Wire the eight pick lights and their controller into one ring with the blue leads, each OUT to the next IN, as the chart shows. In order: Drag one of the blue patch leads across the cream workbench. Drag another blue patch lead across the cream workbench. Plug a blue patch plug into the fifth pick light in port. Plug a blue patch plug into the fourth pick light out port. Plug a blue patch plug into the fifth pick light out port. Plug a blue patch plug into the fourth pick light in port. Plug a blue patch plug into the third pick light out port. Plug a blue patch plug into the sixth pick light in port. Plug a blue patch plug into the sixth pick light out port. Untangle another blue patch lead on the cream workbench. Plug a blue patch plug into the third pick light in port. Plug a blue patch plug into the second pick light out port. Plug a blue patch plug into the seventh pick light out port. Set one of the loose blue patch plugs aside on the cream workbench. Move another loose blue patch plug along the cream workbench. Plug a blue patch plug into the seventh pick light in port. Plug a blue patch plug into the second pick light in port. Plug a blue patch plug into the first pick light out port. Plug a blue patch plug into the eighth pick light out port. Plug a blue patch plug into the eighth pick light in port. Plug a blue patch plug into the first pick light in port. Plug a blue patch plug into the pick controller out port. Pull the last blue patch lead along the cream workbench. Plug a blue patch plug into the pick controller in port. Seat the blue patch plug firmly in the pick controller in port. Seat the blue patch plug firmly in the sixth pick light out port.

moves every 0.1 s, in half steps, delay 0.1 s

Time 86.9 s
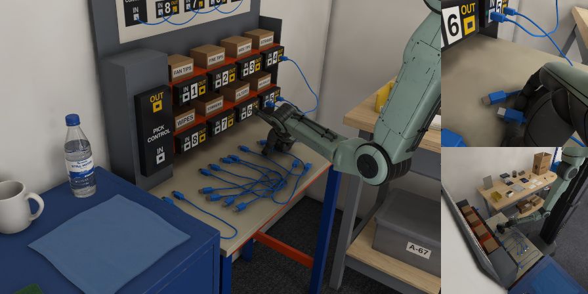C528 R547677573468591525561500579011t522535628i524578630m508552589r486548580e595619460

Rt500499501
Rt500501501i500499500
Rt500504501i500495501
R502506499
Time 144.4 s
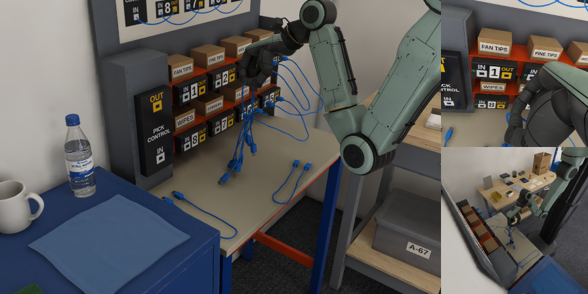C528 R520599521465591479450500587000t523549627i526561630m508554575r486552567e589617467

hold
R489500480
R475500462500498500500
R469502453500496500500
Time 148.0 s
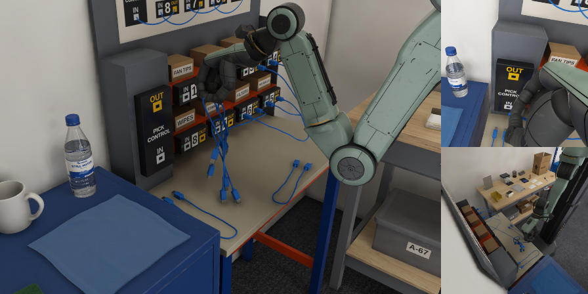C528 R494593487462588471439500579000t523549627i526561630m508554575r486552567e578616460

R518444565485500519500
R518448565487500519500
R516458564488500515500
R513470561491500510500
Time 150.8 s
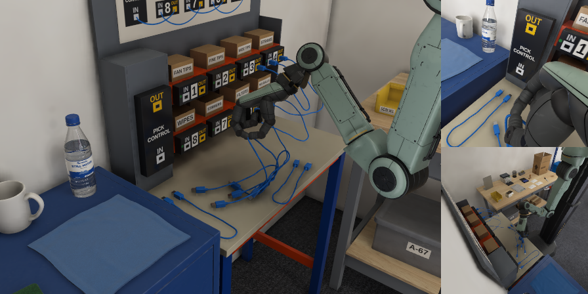C528 R520629491487592463406500534000t522548628i525561631m508554575r486552567e604621446

R490534437502482499500t502511494i503488492
R482524442502484501500t502513493i503487491
R477514444500488500500t502515492i503485490
R474506448500490500500t503516491i504483488
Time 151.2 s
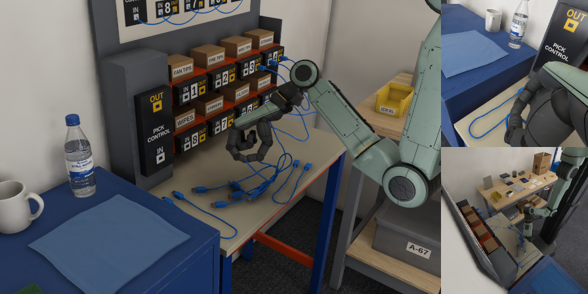C528 R518636477493593464402500520000t522548628i525561631m508554575r486552567e608621442

R473504452499490502500t503518490i504482487
R473504452498492501500t503516491i504483488
R477504455498492501500t503517490
R479502461499492502500t503516491
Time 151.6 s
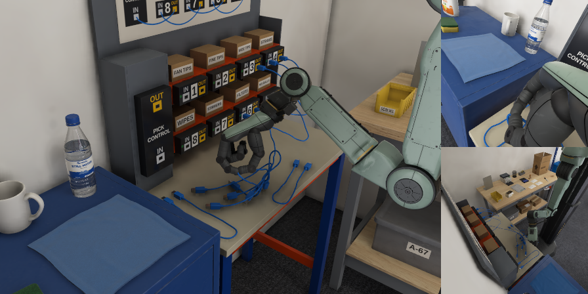C528 R512637466496593463401501513000t522549628i525561631m508554575r486552567e608621442

R487500478t502514492i503485490
Rt502510495i503489493m500500499r500500499
Rt501508496i502491494
hold
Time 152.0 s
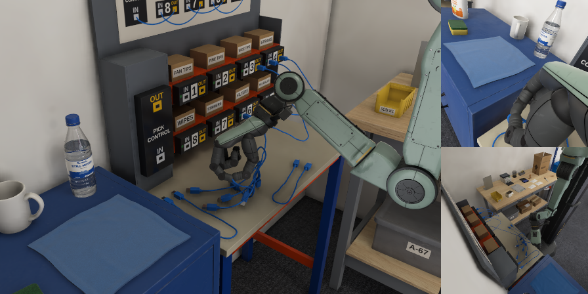C528 R510637462496593463401500511000t522548628i525561631m508554575r486552567e608621442

Rr500500501
R501500498m500500501
hold
R500500500
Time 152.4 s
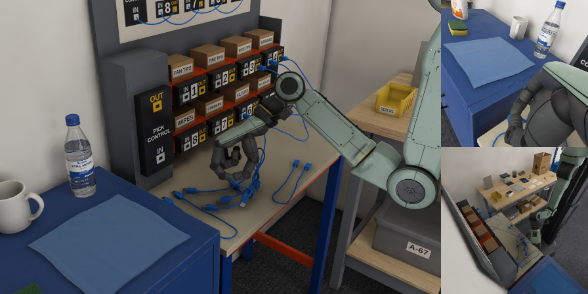C528 R510637462496593463401500511000t522548628i525561631m508554575r486552567e608621442

hold
hold
hold
hold
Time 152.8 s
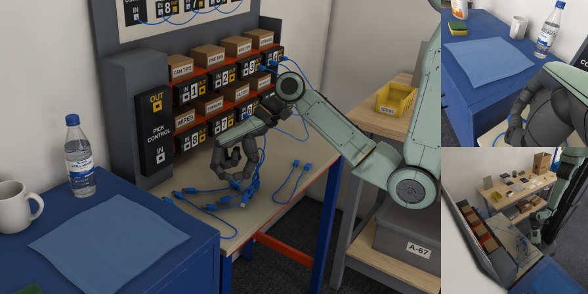C528 R510637462496593463401500511000t522548628i525561631m508554575r486552567e608621442

R493498488
R486496476
R481494470
R481494470
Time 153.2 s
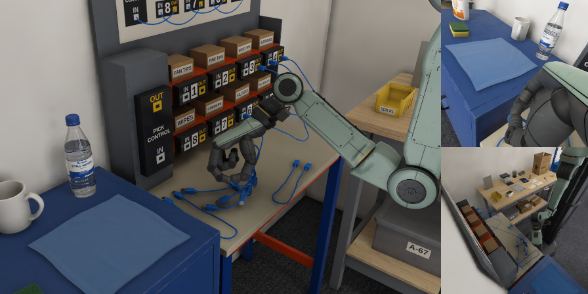C528 R507636458496593463401500511000t522548628i525561631m508554575r486552567e608621442

R483496471
R483494471
R483494471
R483494471
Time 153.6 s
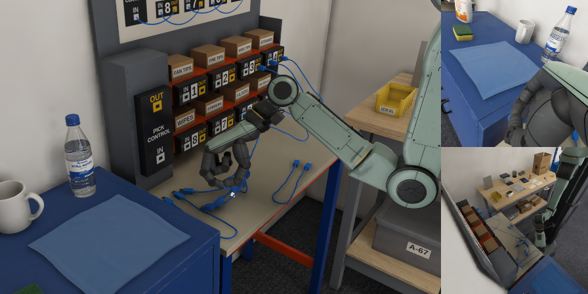C528 R503635451496593463401500511000t522548628i525561631m508554575r486552567e607621443

R484496473
R484496473
hold
R497500495
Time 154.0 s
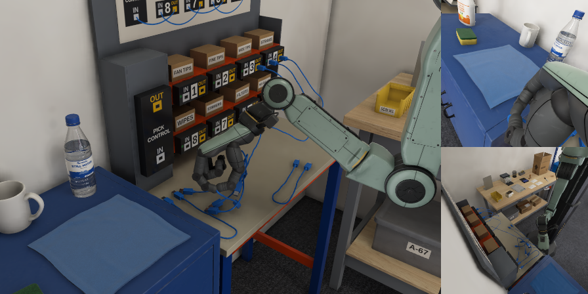C528 R500635446496593463401500511000t522548628i525561631m508554575r486552567e605621444

hold
hold
hold
hold
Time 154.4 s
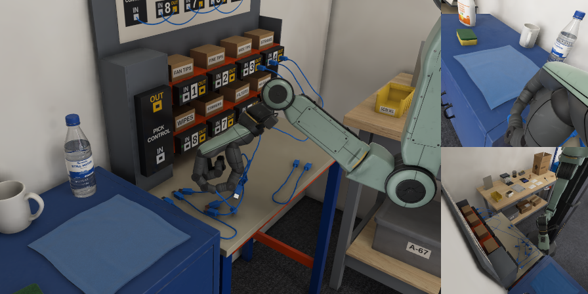C528 R500635446496593463401500511000t522548628i525561631m508554575r486552567e606621443

R494496492
R488492484
R484490481
R484490481
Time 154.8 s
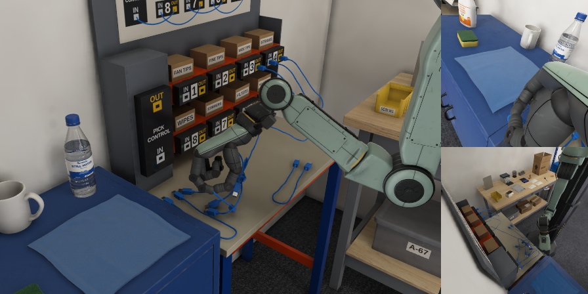C528 R498633444496593463401500511000t522548628i525561631m508554575r486552567e604621444

R484492481
R486492482
R484492481
R484492481t501510495i502489493
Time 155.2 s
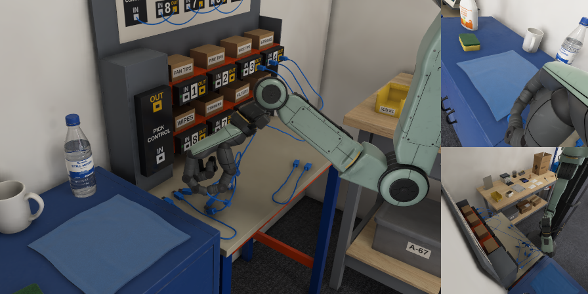C528 R494632440496593463401500511000t522548628i525561631m508554575r486552567e601621445

R485490479t502512494i503487492
R486492482t502514492i503486490
R493496488t503516491i503484489
R497498495t503517490i504483487
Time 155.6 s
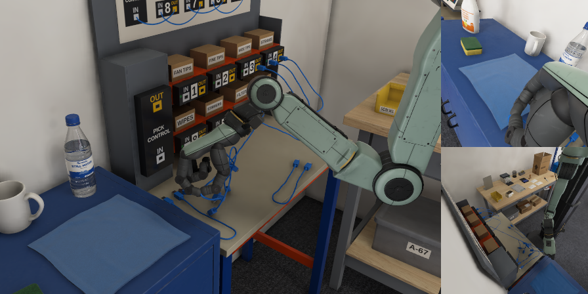C528 R492630437496593463401500511000t522548628i525561631m508554575r486552567e598621445

Rt503518490i504482487
hold
hold
hold
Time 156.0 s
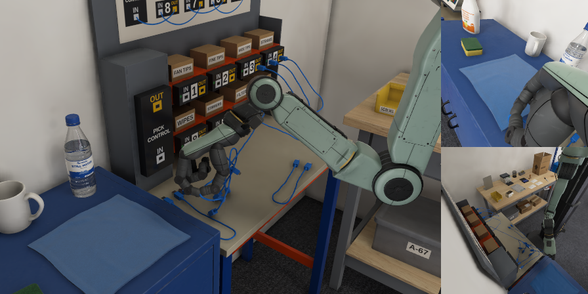C528 R492630437496593462401500511000t522549628i525561631m508554575r486552567e598621445

hold
hold
hold
hold
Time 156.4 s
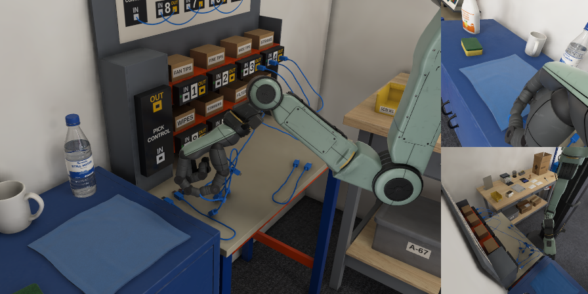C528 R492630437496593462401500511000t522549628i525561631m508554575r486552567e598621445

hold
hold
hold
hold
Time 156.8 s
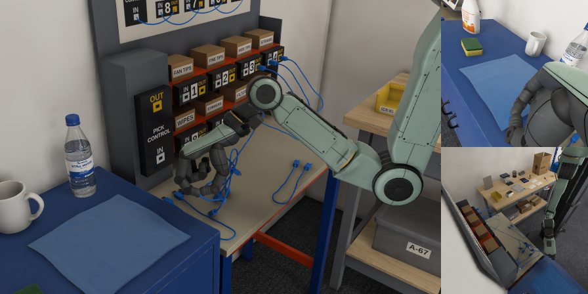C528 R492630437496593462401500511000t522549628i525561631m508554575r486552567e598621445

hold
hold
hold
hold
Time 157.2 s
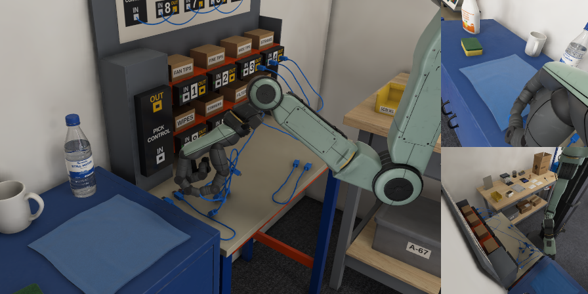C528 R492630437496593462401500511000t522549628i525561631m508554575r486552567e598621445

hold
hold
hold
hold
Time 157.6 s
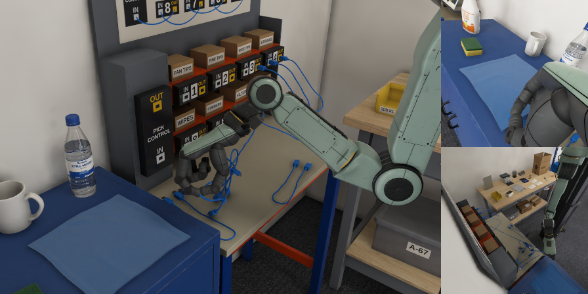C528 R492630437496593462401500511000t522549628i525561631m508554575r486552567e598621445

hold
hold
hold
hold
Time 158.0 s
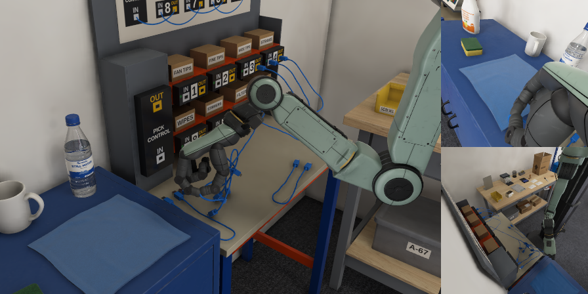C528 R492630437496593462401500511000t522549628i525561631m508554575r486552567e598621445

hold
hold
hold
R499498498
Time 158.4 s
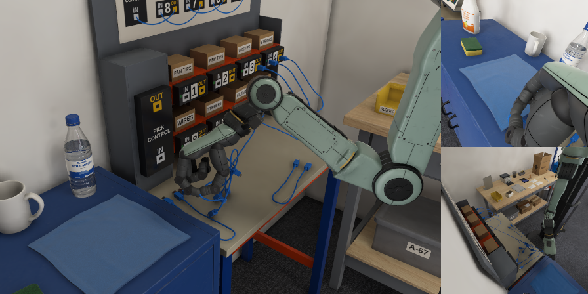C528 R492630437496593462401500511000t522549628i525561631m508554575r486552567e598621445

R498498493
R496498491
R494496490
R494496490
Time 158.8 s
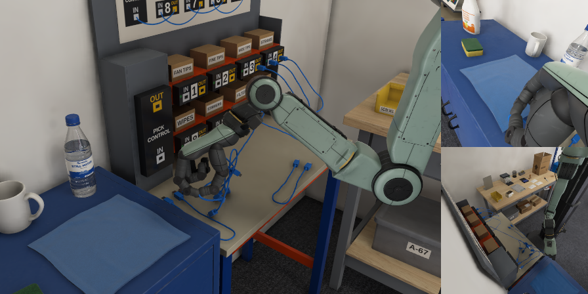C528 R491630435496593462401500511000t522549628i525561631m508554575r486552567e597621445

R495498488
R497498489
R496496491
R494496490
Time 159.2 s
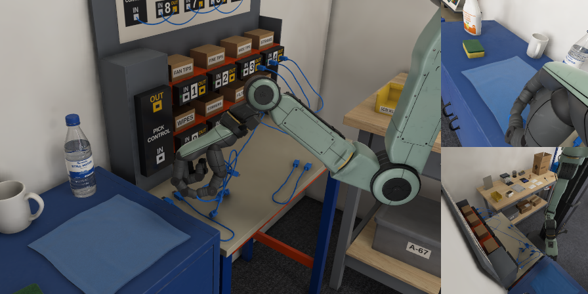C528 R490629433496593462401500511000t522549628i525561631m508554575r486552567e596621445

R494496490
R496496491
R496496491
R494496490
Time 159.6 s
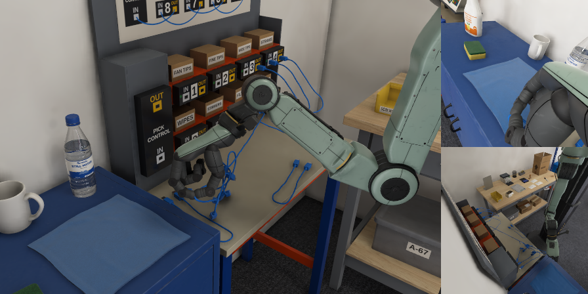C528 R489628432496593463401500511000t522549628i525561631m508554575r486552567e595621445

R494496490
R494498490
R495498488
R497496489
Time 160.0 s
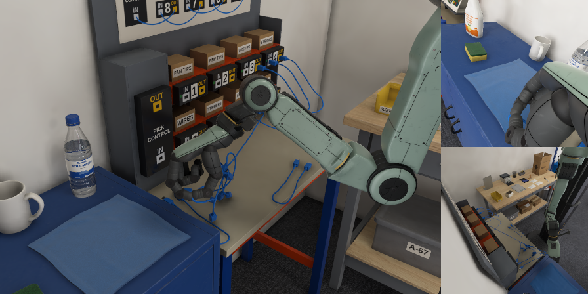C528 R488628430496593462401500511000t522549628i525561631m508554575r486552567e594621445

R496496491
R496496493
R497498495
hold
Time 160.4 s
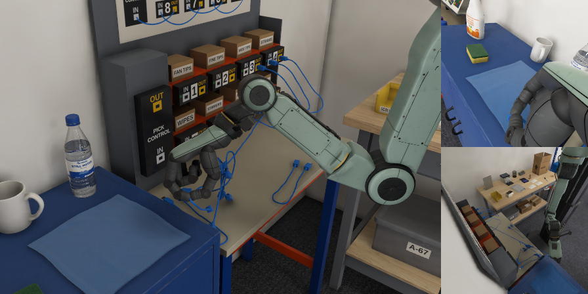C528 R487627428496593462401500511000t522549628i525561631m508554575r486552567e593620444

hold
R501500498
hold
hold
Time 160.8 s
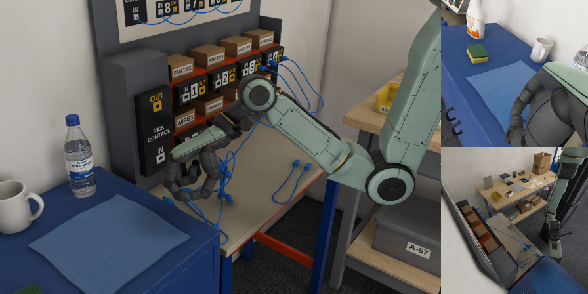C528 R487627428496593462401500511000t522549628i525561631m508554575r486552567e593620444

hold
hold
hold
hold
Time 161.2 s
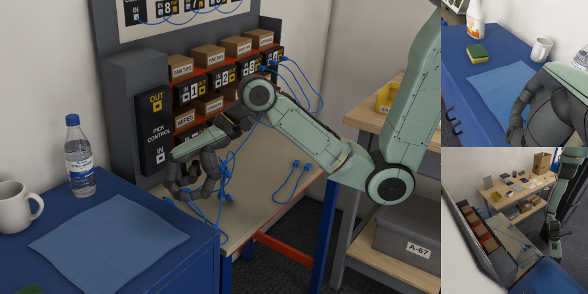C528 R487627428496593462401500511000t522549628i525561631m508554575r486552567e593620444

hold
hold
hold
hold
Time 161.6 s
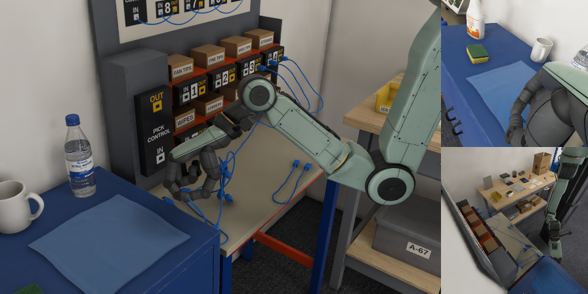C528 R487627428496593462401500511000t522549628i525561631m508554575r486552567e593620444

hold
hold
hold
hold
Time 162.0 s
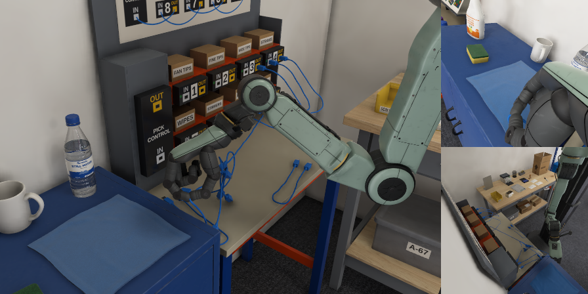C528 R487627428496593462401500511000t522549628i525561631m508554575r486552567e593620444

hold
hold
hold
hold
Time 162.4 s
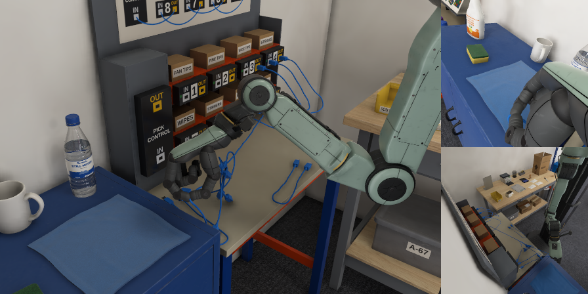C528 R487627428496593462401500511000t522549628i525561631m508554575r486552567e593620444

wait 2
R499500498
R497498495
R496496491
R494494490
